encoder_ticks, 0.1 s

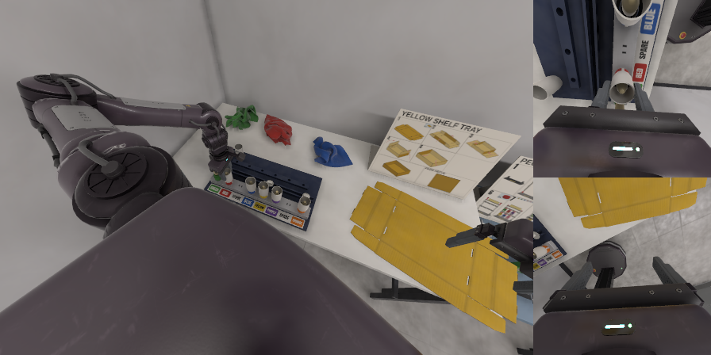R joints -47 133 50 112 -74 24 149, 451 -239 1140, 0 0 -100, 0 -100 0, 110. L joints 90 97 -121 109 -61 -9 30, 294 472 910, 0 0 -100, -93 -36 0, 41. Torso joints 844. Base. Head 44 57. Camera 104 49 1542, 39 38 -84, 69 -72 0
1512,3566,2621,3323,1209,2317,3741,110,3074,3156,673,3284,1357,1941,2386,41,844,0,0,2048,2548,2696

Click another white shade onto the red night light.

1510,3571,2622,3318,1210,2319,3741,110,3065,3143,662,3272,1377,1943,2385,31,843,0,0,2048,2546,2696
